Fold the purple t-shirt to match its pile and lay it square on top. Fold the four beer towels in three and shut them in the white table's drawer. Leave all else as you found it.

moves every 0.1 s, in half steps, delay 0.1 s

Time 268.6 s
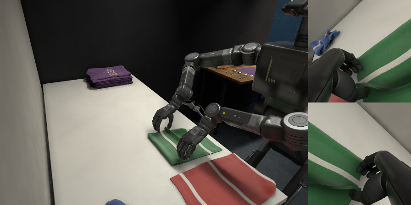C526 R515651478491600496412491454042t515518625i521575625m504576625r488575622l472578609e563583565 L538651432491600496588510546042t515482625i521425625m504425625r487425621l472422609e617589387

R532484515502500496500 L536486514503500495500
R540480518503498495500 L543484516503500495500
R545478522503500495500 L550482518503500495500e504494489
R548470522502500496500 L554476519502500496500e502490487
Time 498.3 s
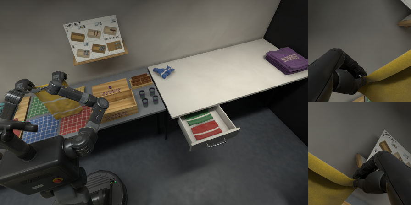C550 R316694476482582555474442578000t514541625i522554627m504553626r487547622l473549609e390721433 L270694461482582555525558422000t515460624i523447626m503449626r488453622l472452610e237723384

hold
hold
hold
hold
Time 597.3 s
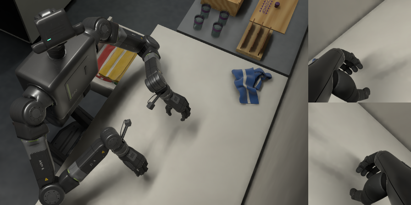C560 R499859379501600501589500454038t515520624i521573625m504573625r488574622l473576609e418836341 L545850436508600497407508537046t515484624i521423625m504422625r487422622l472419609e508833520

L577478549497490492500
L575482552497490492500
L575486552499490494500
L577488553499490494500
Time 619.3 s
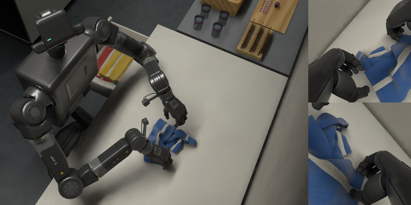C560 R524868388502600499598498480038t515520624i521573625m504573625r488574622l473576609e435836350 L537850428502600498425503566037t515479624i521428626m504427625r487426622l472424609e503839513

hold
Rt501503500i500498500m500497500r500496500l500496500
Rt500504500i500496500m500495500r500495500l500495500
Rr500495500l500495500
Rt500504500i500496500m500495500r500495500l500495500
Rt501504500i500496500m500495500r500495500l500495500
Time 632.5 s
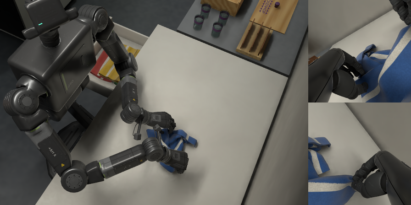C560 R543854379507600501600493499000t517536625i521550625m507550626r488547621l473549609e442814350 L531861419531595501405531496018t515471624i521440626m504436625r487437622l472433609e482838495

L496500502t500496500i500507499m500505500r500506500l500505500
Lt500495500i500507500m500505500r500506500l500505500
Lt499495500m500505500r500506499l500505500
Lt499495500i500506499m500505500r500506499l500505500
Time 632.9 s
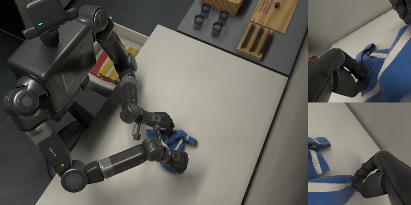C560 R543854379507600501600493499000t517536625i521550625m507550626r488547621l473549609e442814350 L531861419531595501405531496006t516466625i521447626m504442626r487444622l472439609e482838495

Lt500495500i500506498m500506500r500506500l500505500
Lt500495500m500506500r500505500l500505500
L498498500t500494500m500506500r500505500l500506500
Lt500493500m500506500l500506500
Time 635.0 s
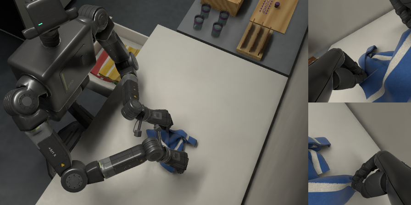C560 R543854379507600501600493499000t517536625i521550625m507550626r488547621l473549609e442814350 L531857420528596500404528498000t513452624i522451625m502452626r487453622l472451609e483837496

L500486504
L500492502500500502500t502505501i499499500m502497500r500496500l500498500
Ll500496500
Ll500497500
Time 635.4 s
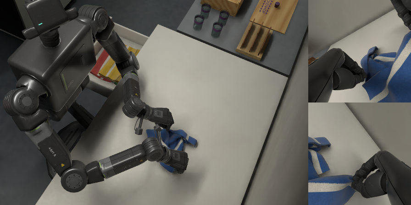C560 R543854379507600501600493499000t517536625i521550625m507550626r488547621l473549609e442814350 L532855421526597500403526499000t514454624i522448626m503451626r487452621l472450609e484837496

Lt501498498i499504498m500500499
Lt501495497i499506498m499501499
Lt501498499i500504499
Lt501498499i500503499m499500500
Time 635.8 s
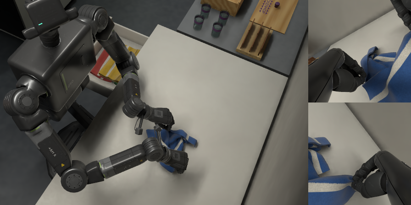C560 R543854379507600501600493499000t517536625i521550625m507550626r488547621l473549609e442814350 L532855421526597500403526499000t514455623i522448626m503450625r487450622l472447609e484837496

Lt501499500m500499500
Lt500499499
hold
hold
L496498500t501500500i500501500r500499500l500499500
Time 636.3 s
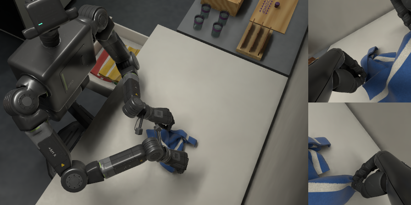C560 R543854379507600501600493499000t517536625i521550625m507550626r488547621l473549609e442814350 L532855421526597500403526499000t514455623i522448626m503450625r487450622l472447609e484837496

L494500501500500502500t500507501i500494501m499492501r500492501l499493500
L492500501500500504500t500518501i501486501m499488501r500484501l499486501
L490500499499498506500t500521501i501482501m500482501r501487500l500484500e504498496
L488500497499498508500i500484500m501487500r501492499l500490500e501498494
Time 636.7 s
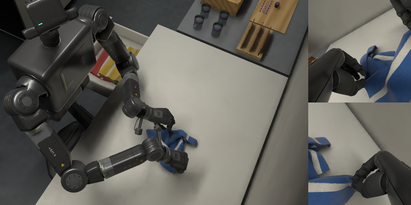C560 R543854379507600501600493499000t517536625i521550625m507550626r488547621l473549609e442814350 L531855421524597500403524499011t514466624i523439627m502441626r487439622l472438610e484837496

L488502497501498510500i499493499m501492500r500493499l501493499
L486502499501498510500t501502500
L486502499499498508500i499501499
L488500499499498508500
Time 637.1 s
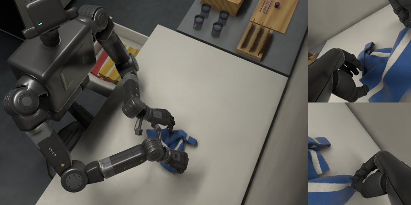C560 R543854379507600501600493499000t517536625i521550625m507550626r488547621l473549609e442814350 L528856420517599500402517497033t514477624i522429626m503430626r487430621l473428609e484837494

L490500499501498508500t501499500
L492500499
L494500499500500502500t500499500
hold
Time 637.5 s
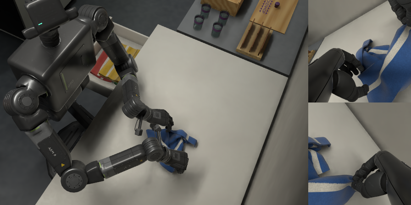C560 R543854379507600501600493499000t517536625i521550625m507550626r488547621l473549609e442814350 L526856419513599501401513496032t515477624i521430626m503430626r487429621l473428609e483837493

hold
L498498502
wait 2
L498500502500500502500
L498502502
L498506500
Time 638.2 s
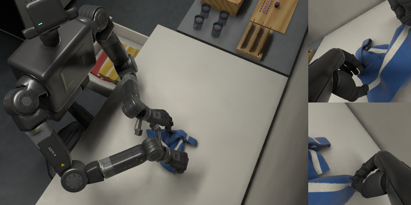C560 R543854379507600501600493499000t517536625i521550625m507550626r488547621l473549609e442814350 L526857420512599501401512497031t515476624i521430626m503430626r487429621l473428609e482837493

L500508500498498502500
L500510502
L500512502498500504500
L504514502
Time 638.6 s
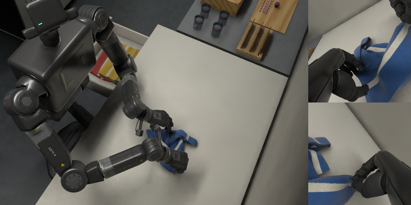C560 R543854379507600501600493499000t517536625i521550625m507550626r488547621l473549609e442814350 L526859419510599500401510496031t515476624i521430626m503430626r487429621l473428609e482838493

L506512501500500502500
L506512501500500502500
L506512501500500502500
L506510501500500502500
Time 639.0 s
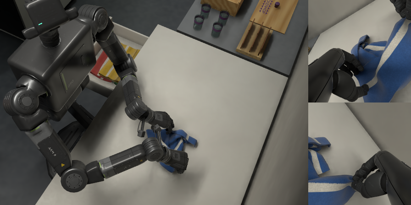C560 R543854379507600501600493499000t518536625i521550625m507550626r488547621l473549609e442814350 L527862420508600500400508496031t515476624i521430626m503430626r487429621l473428609e482838493

L504508502500500502500
L502506502
L500504502
hold
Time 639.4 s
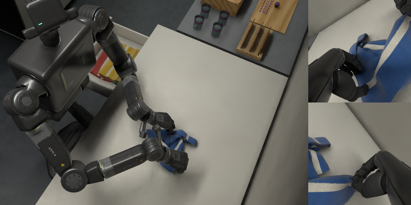C560 R543854379507600501600493499000t517536625i521550625m507550626r488547621l473549609e442814350 L528864420507600500400507496031t515476624i521430626m503430626r487429621l473428609e482838493

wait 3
L500500500
L500502500
L498502500
hold
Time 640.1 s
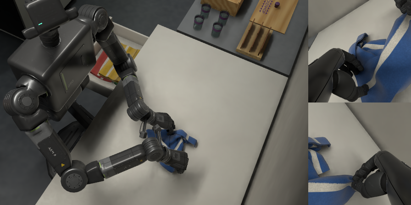C560 R543854379507600501600493499000t518536625i521550625m507550626r488547621l473549609e442814350 L528865420507600500400507496031t515476624i521430626m503430626r487429621l473428609e482838493

L498502500
hold
L498502502
hold
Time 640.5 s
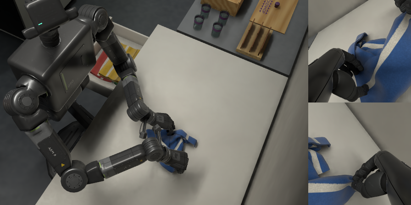C560 R543854379507600501600493499000t518536625i521550625m507550626r488547621l473549609e442814350 L528865420507600500400507496031t515476624i521430626m503430626r487429621l473428609e481838493

hold
L500498500
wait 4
L498500502
L498502502
hold
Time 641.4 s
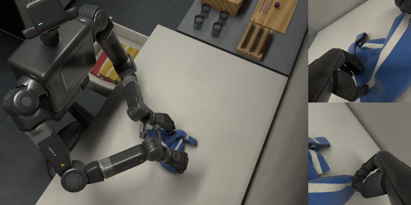C560 R543854379507600501600493499000t518536625i521550625m507550626r488547621l473549609e442814350 L528866420507600500400507496031t515476624i521430626m503430626r487429621l473428609e481838494

L500502500
Li499501500
hold
L498500502
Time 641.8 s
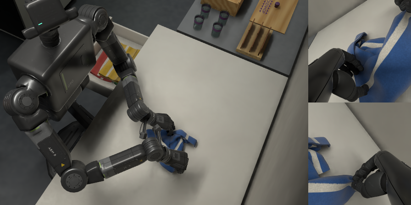C560 R543854379507600501600493499000t518536625i521550625m507550626r488547621l473549609e442814350 L528866420507600500400507496031t515476624i521430626m503430626r487429621l473428609e481838494

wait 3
Lt501500501i501500500
hold
hold
L500502500i500500499
Lt500501500
L498500500
Lm501500499
hold
Li500500501
Lt500501499
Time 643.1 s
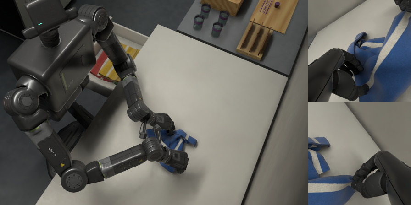C560 R543854379507600501600493499000t518536625i521550625m507550626r488547621l473549609e442814350 L528867420507600500400507496031t515476625i521430625m504430625r487429621l473428609e481838494

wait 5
Lt500501501
L500502500
hold
L498500502
L498500502m499499501
hold
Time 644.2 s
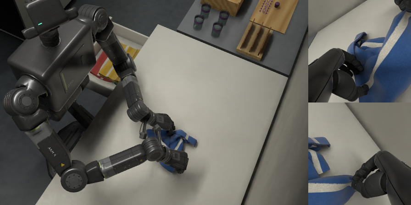C560 R543854379507600501600493499000t518536625i521550625m507550626r488547621l473549609e442814350 L528867420507600500400507496031t515476624i521430626m504430625r487429621l473428609e481838494

Lt501501500
Li499500500
Lm501500500
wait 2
Lt500496501i501506500m500505500r500504500l500505500
Lt500496500
Lt500495500i500506500m500505500r500504500l500505500
Lt500494500i500506500m500506500r500504500l500505500
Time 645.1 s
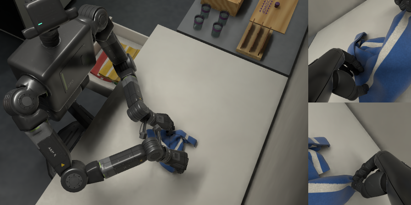C560 R543854379507600501600493499000t518536625i521550625m507550626r488547621l473549609e442814350 L528867420507600500400507496026t515474625i521434626m504433626r487432621l473431609e481838494

Li500506500m500505500r500504500l500505500
Lt500495500i500507500m500506500r500504500l500505500
Lt500493499i500508499m500506499r500504500l500505500
Lt500493499i500508499m500506499r500504500l500505500
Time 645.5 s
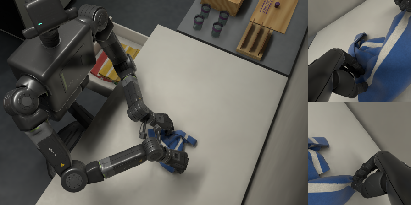C560 R543854379507600501600493499000t518536625i521550625m507550626r488547621l473549609e442814350 L528867420507600500400507496016t515470625i521439626m504439626r487437621l473437609e481838494

L500500500t500495500i500509499m500506500r500504500l500505500
Lt500498499i500503499r500505500l500505500
L498500502500500502500m500506499r500505500l500505500
Lm500508499r500505500l500505500
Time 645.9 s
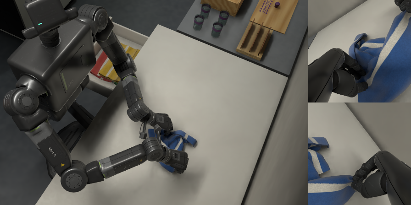C560 R543854379507600501600493499000t518536625i521550625m507550626r488547621l473549609e442814350 L528866420507600500400507496012t514470626i522443627m504444627r487442621l473443609e481838494

Lr500505500l500505500
Lm500507499r500505500l500505500
Lt501484496i499509497m500504497r500506500l500503500
Lt503471490i498516494m501507495
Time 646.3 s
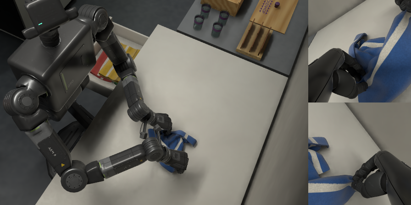C560 R543854379507600501600493499000t518536625i521550625m507550626r488547621l473549609e442814350 L528866420506600500400506496010t515470625i522442626m504449627r487448622l473450609e481838494

Lt505462483i498521491m501510493
hold
Lt505465483i499517492
Li497517492m501513494
